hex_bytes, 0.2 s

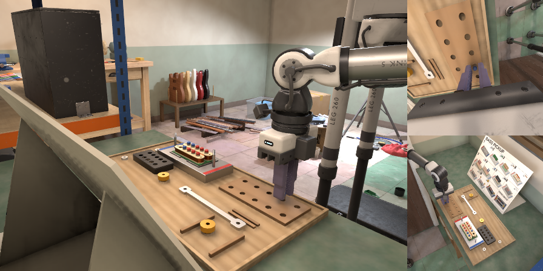R 153 281 513, 1 100 0, 77 0 64, 16. Camera 316, 0 32 95, 100 -1 0

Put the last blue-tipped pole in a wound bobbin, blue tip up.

800800800800800800FFF
